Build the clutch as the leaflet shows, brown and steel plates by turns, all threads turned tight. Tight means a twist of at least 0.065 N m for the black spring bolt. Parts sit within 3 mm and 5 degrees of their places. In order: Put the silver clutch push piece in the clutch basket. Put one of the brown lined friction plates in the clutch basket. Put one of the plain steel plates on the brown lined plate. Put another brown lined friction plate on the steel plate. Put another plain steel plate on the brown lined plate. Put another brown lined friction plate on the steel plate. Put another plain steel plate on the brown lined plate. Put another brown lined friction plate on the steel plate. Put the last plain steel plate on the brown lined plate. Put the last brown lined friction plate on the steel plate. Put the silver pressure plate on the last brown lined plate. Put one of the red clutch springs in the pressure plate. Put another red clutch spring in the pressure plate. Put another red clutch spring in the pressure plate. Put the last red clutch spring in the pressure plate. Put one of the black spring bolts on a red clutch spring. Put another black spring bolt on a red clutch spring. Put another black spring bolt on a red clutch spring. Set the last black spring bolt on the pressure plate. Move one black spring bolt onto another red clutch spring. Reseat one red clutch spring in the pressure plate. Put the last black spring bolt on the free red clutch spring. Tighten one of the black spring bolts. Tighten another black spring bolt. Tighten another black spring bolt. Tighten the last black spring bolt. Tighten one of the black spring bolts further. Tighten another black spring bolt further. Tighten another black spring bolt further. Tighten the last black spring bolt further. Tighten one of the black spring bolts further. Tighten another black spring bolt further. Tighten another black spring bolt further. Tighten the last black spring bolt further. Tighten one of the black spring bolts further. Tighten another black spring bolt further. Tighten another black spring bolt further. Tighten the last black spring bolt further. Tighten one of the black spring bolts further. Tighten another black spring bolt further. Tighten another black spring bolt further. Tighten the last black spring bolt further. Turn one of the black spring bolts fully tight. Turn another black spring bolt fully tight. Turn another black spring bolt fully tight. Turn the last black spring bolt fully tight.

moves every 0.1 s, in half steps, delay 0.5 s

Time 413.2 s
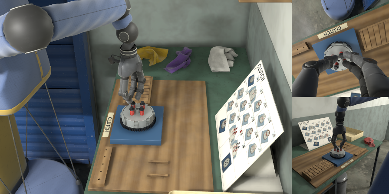C534 R484717572500600500533500594012t500482677i515517678m485517678e428603483

R500498493500402500500
R500498493500402500500e490488500
R500498493498402501500
R500496493497402500500
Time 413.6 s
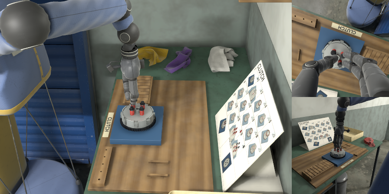C534 R485717570500600500465500594012t500482677i515517678m485517678e427601483

R498496494499402498500e490488500
R497498495500402500500
R497498495500402500500e490486502
R498498497500404500500
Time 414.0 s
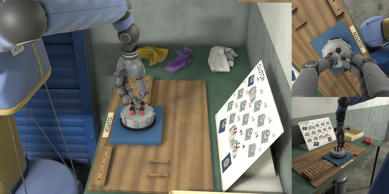C534 R485717568500600501412499548012t500482677i515517678m485517678e425597484

R498496497499402498500
R496498498499400498500e493486505
R494498499497400500500
R494498499498398501500
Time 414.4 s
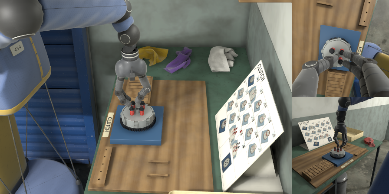C534 R485717566499600500402500480012t500482677i515517678m485517678e423594484

R494500502500398500500e493488505
R496504501500398500500
R494506502499398498500
R497510502500398500500t500501500i500499500m500499500e500494507
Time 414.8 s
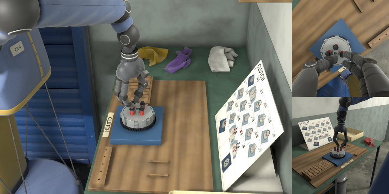C534 R485717565500600500439500421012t500482677i515517678m485517678e422590486

R496512501500396500500t500505500i500495500m500495500e499490508
R496510501498398501500e499490508
R496508501499410498500t500505500i500495500m500494500e499494506
R497504502500446500500t500505500i500495500m500494500
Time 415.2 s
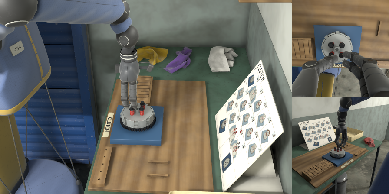C534 R484718565500600500507500400012t500482677i515517678m485517678e421588488

Rt500505500i500495500m500494500
Rt500501499i500499499m500498499
Rt500505497i500497498m500496497
R498498501499512498500t500509495i500494497m500493496
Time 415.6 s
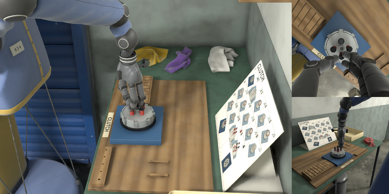C534 R483721565500600500572500430004t500486677i515513678m485513678e420585490

R500496503499548498500t500508497i500495498m500494497
R500496503500584500500t500508497i500495498m500493497
R501496502500600500500t500509496i500495497e506520488
R501496502500602500500t500510495i500494497m500491496
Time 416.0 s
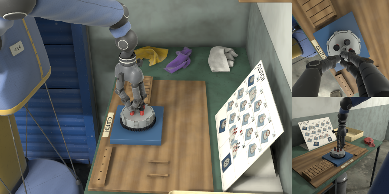C534 R483721565500600500582500442000t500488677i515510678m485510679e420585490

R501496502500604500500e505518489
R502496499500604500500i500493497
R502496499500602500500t500510496
R500496500500604500500e504522485
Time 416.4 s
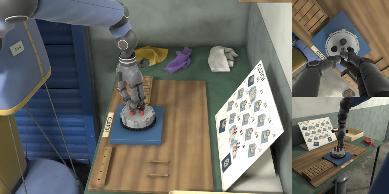C534 R484721565500600500553500415000t500490676i515508677m485510678e421588488

R499496498500604500500
R499496498500604500500e502520486
R499496498500602500500
R499496498500604500500e502520486
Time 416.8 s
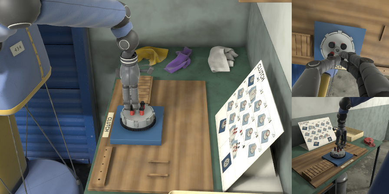C534 R485722565500600500473500404000t500490676i515508677m485510678e423592486

R499496498500604500500
R496496498500604500500e500518486
R496496498501602502500
R496496498501602502500e500524483
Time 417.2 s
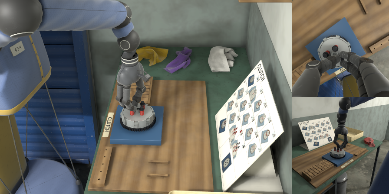C534 R485722565500600500421500439000t500490676i515507677m485510678e423595484

R494496499500602500500e500520486
R494496499500602500500
R493496500500602500500e500518486
R494496502502600499500
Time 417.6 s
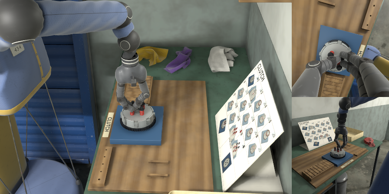C534 R485722564500600500400500509000t500490676i515506676m485510678e424599482

R494496502500600500500e499516488
R494496502500600500500
R495496503500598500500e500516490
R495496503502598499500
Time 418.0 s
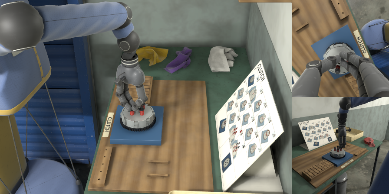C534 R485722563500600500431500572000t500490676i515506676m485510678e424603479

R496498505500598500500e501514492
R496496505500598500500
R496496505500598500500e503514493
R497498507502598499500
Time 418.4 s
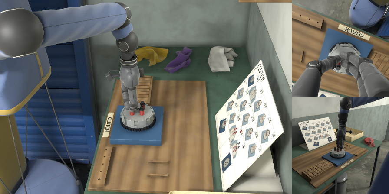C534 R484722563500600500496500600000t500491676i515506676m485511678e424606477

R499498506502600499500m500490496e501512494
R499496506500598500500t500505497i500500499m500494497
R499496506500598500500t500497500i500506501m500501499
R500494503500554500500t500492501i500510502m500505500
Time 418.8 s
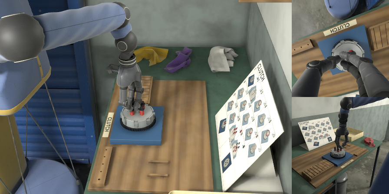C534 R483722563500600500561500579000t500491676i515506676m485511678e424608476

R500486500500480500500t500491501i500512503m500506500e493494497
R499482498500424500500i500512503m500506500e487482499
R499482498500404500500t500497500i500505501m500503500e487482499
R500484500499402498500i500501500m500501500e490486500
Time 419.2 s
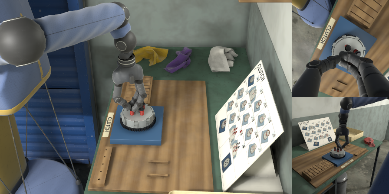C534 R483722564500600500598500520000t500491675i515506676m485511678e426611476

R503486500499402498500i500499500e493488500
R504490499498404501500m500499500e497490502
R504494499498402501500e497490502
R506496501500402500500
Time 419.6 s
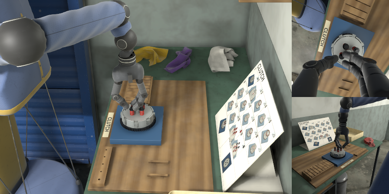C534 R483719563500600500593500537013t500482676i515517678m485517678e424608476

R508496501499402498500e499490506
R511496502499402498500
R511498502497400500500e502488510
R511498502498404501500e502488510
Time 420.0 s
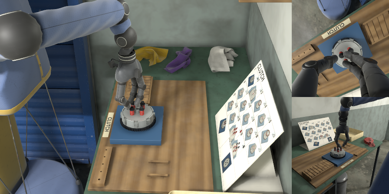C534 R484717563500600500547500588013t500482676i515517678m485517678e423605477

R512496504500404500500e502488510
R513496505500402500500e502488510
R512498504499402498500e504488512
R512498504499402498500e505488514
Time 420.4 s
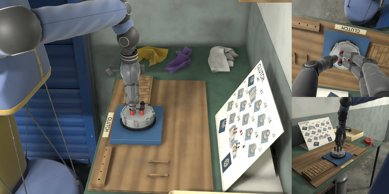C534 R486717563500600500469500595013t500482676i515517678m485516678e423602479

R512496506499402498500e504486512
R512496506500402500500e505488514
R511496505500402500500e503486515
R509498506499400498500e502486513
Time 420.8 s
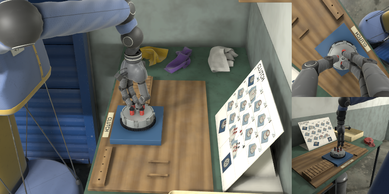C534 R489717563499600501420499560013t500482676i515517678m485516678e424599482

R506496505499400498500e500484514
R505496504499400498500e500484514
R503496505500400500500
R501498504500398500500
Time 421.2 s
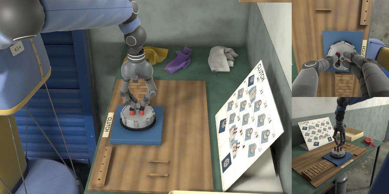C534 R492717563499600500400499494013t500482676i515517678m485516678e425595486

R501500504500398500500e498482514
R498502504499398498500
R495504503499400498500
R494508502499398498500e498488511
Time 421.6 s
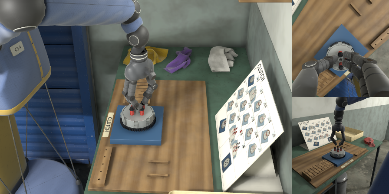C534 R493717564500600500429500430013t500482676i515517678m485516678e425591489

R496510501498398501500t500503500i500496500m500497500e499486513
R496510501498396501500t500504500i500495500m500495500e501488512
R496510501500398500500t500504500i500494500m500495500e500490510
R496508501500420500500t500504500i500494500m500495500
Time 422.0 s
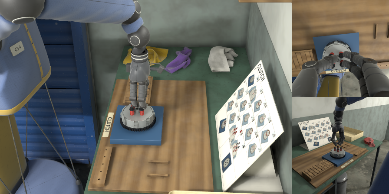C534 R493718564500600500495500400013t500482676i515517678m485516678e424587492

R496502501500458500500t500504501i500494500m500495500
R498498501t500504501m500495500
Rt500505500
Rt500503498i500496498m500497498
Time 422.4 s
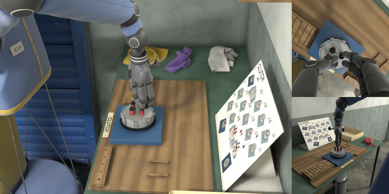C534 R493720564500600500563500422007t500484676i515514678m485513678e424583495

R500498503500524500500t500506496i500494497m500496497
R501498504500562500500t500507496i500493497m500494497
R501498504500590500500i500493497e507522485
R501496504500600500500t500508496m500493497
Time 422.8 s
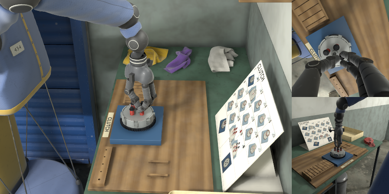C534 R492721564500600500582500443000t500488677i515509679m485509679e423582495

R501496504500602500500t500510496i500492496m500492497
R502496503500604500500t500510495i500491496m500492496e507526483
R501496502500602500500
R501496502499604498500t500511495i500490496m500492496
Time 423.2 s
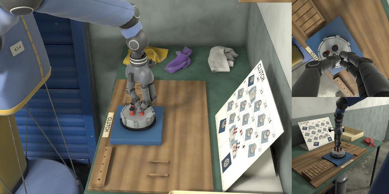C534 R493721564500600500562500422000t500489676i515508678m485509678e424585494

R502496499500604500500e506524484
R502496499502602499500
R502496499500602500500
R502496499500602500500e505524487
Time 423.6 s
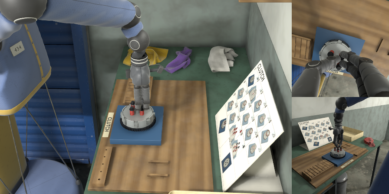C534 R493722564499600500494500400000t500489676i515508678m485508678e426590491

R500496497500602500500
R499496498500602500500
R498496497500602500500e501522484
R498496497500602500500
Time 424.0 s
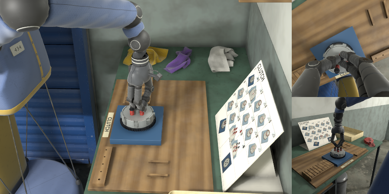C534 R494722564500600500429500430000t500489676i515508678m485508678e427595488

R496496498500602500500
R496496498500602500500e500524483
R496496498500602500500
R494496499500602500500e500518486
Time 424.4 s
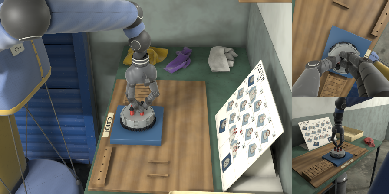C534 R494722563499600500400499496000t500489676i515508678m485508678e428599485

R494498499500602500500
R493498500500600500500e500522486
R493498500500602500500
R493498500500598500500e500518490
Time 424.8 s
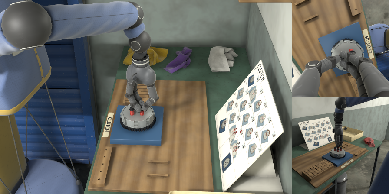C534 R494722563499600500423499564000t500489676i515508678m485508678e428603482

R492498503500598500500
R493498505500598500500e503516493
R493498505500598500500e504516495
R493498505500598500500e505516497
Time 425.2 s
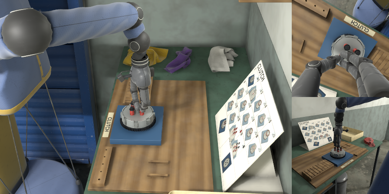C534 R494722562500600501485499599000t500489676i515508678m485508678e428607480

R495498506500598500500e505516497
R496498505500596500500t500509496i500491496m500492496
R496498505500594500500t500503498i500498497m500498498
R497496507500590500500t500495500i500505499m500505500e502492506
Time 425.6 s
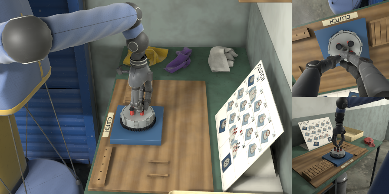C534 R493722562500600501553499585000t500490676i515508679m485509678e428610479

R498492504500534500500t500492501i500508500m500508500e493464515
R498484501498458501500t500492502i500508501m500508501e489460512
R500480500498414501500t500495501i500506500e489474505
R502482499500402500500i500502500m500502500e490482502
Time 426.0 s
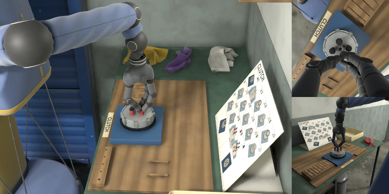C534 R492722563501600500595499531000t500490676i515508679m485509678e429613478

R502486499500400500500t500499500e491482501
R500488500500400500500i500499500e493482505
R500490503499402498500t500501500e496484508
R502494503497402500500e499486508
